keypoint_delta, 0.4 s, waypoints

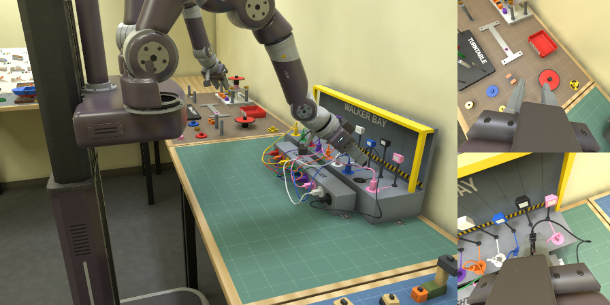R 350 388 903, 75 66 6, 9 -1 -100, 12. L -31 334 1569, 31 74 60, 89 1 -46, 36. Base. Camera 531, 0 38 92, 100 1 0

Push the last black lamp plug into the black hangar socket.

R493516499500500488498500511 L500500500 B500500500
